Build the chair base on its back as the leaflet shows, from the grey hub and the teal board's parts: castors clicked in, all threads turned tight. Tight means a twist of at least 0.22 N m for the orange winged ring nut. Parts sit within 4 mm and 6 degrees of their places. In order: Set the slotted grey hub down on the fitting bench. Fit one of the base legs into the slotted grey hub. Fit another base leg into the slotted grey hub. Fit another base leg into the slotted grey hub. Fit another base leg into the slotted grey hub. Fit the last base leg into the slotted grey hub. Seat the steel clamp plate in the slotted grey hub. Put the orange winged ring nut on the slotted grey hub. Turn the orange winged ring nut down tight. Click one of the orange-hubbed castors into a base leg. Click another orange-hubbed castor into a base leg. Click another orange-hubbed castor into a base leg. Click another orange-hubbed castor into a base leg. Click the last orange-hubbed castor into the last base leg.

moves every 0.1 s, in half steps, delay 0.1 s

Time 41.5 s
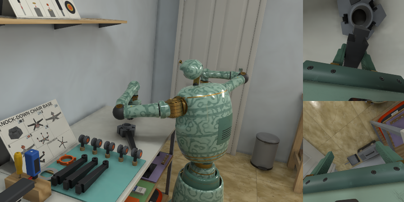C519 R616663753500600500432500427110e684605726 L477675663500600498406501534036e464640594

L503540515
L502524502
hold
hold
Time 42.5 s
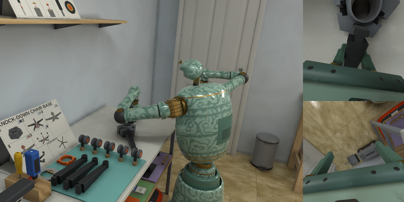C519 R616663752500600500432500427110e684605726 L478684666500600500406500535036e465648598

L500508500
L500510500
L502510498
L502508498
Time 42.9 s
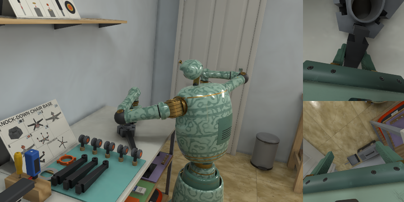C519 R616663752500600500432500427110e684605726 L478686667500600500406500535036e466649598

hold
hold
hold
L500512500
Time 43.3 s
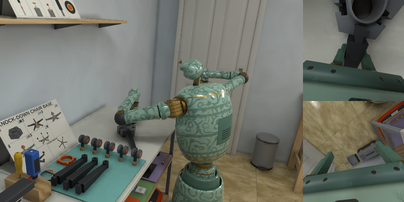C519 R616663752500600500432500427110e684605726 L479687667500600500406500535036e466650598

L500528500
L502534498e511532496
L502530498e511530496
L500522500e509522496
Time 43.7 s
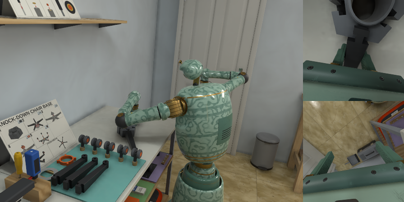C519 R616663753500600500432500427110e684605726 L479693667500600500406500535036e467655597

L500516500
L502508500
L502502498
hold
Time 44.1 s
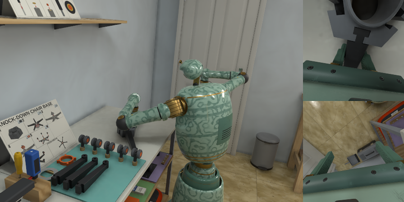C519 R616663752500600500432500427110e684605726 L479697667500600500406500535036e469658597

hold
L500500500500500500520
hold
hold
hold
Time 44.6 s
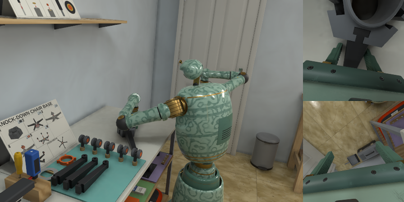C519 R616663752500600500432500427110e684605726 L479697667500600500406500535056e469658597

L500494498
L500476498
L500454498
L497432493
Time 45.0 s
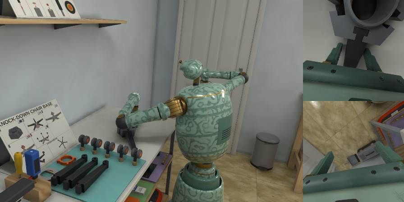C519 R616663752500600500432500427110e684605726 L479693666500600500406500535056e468657597

L492416486
L485402473
L478398455
L467408430
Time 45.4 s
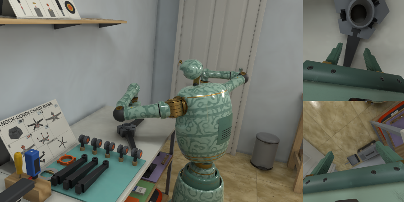C519 R616663753500600500432500427110e684605726 L476675662500600500406500535056e464643595

L458426412
L451452397e514450395
L446472388
L445486385498498500500
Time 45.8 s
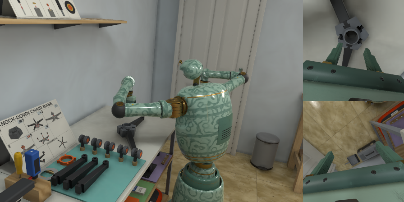C519 R616663753500600500432500427110e684605726 L467661643500600501406499535056e465630577

L445496385
L445500383
L446500381
L445500383
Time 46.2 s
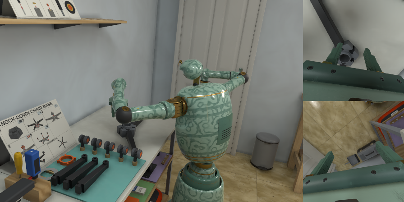C519 R616663752500600500432500427110e684605726 L456660619500600501406500535056e473628555

L445500383
L443500383
L443500383
L445500383498498500500
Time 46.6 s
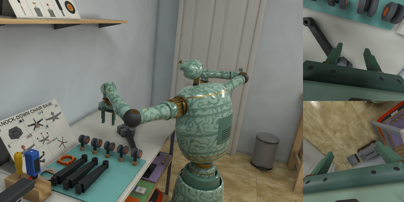C519 R616662752500600500432500427110e684605726 L444660594500600501406500535056e485625539

L445500383
L445500383
L446500388
L452500399
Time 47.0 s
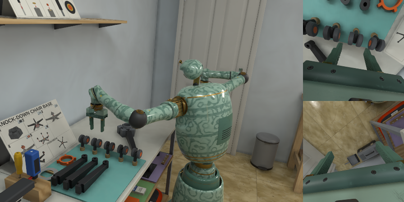C519 R616662752500600500432500427110e684605726 L432660570500600501406500534056e492623533

L460500415
L470500435
L478500455
L488498475
